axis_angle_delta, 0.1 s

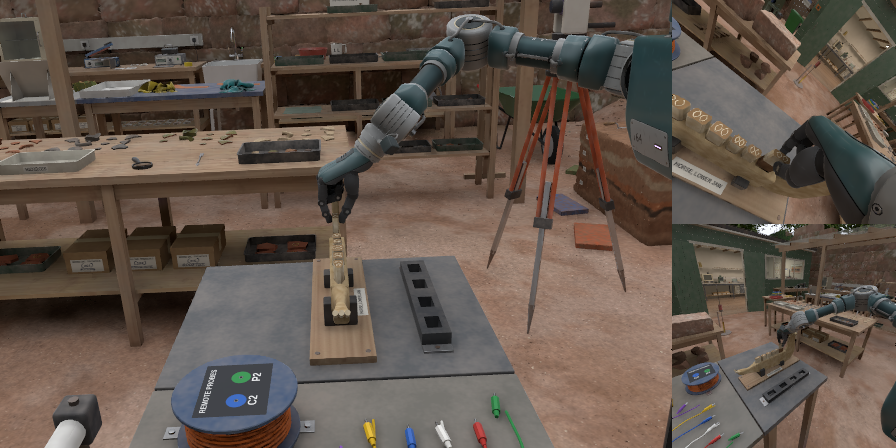R 647 -84 160, 8 -2 -100, 100 5 8, 1, tips 15 36 124, 16 59 125, 7 45 63, -10 43 56, -22 42 51. Base. Camera 598 1024 558, 4 -94 -35, -100 -3 -4

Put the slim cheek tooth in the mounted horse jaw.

position: 0.0 0.0 -0.6; gripper: 0.0; thumb: 0.2 1.1 -0.3; index: 0.2 -1.1 -0.4; middle: 0.0 0.0 0.0; ring: 0.0 -0.1 0.0; little: 0.0 0.0 0.0
base: 0.0 0.0 0.0
